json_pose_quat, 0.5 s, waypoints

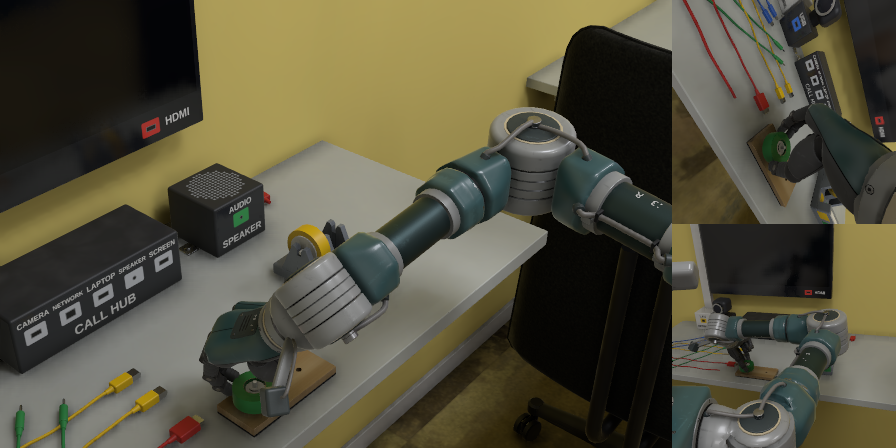R 591 -13 39, 7 -35 -93, 98 18 1, 44, tips 15 15 124, 24 74 126, 6 74 125, -10 43 55, -22 42 50. Base. Camera 123 648 773, 40 -74 -54, -88 -48 0
{"arm": {"position": [0.591, -0.013, 0.039], "rotation": [0.142, 0.630, 0.755, -0.114], "gripper": 0.044, "thumb": [0.015, 0.015, 0.124], "index": [0.024, 0.074, 0.126], "middle": [0.006, 0.074, 0.125], "ring": [-0.010, 0.043, 0.055], "little": [-0.022, 0.042, 0.050]}, "base": [0.000, 0.000, 0.000]}

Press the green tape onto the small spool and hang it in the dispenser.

{"arm": {"position": [0.590, -0.013, 0.020], "gripper": 0.029, "thumb": [0.019, 0.054, 0.112], "index": [0.021, 0.053, 0.120], "middle": [0.006, 0.056, 0.119], "ring": [-0.010, 0.044, 0.055]}}
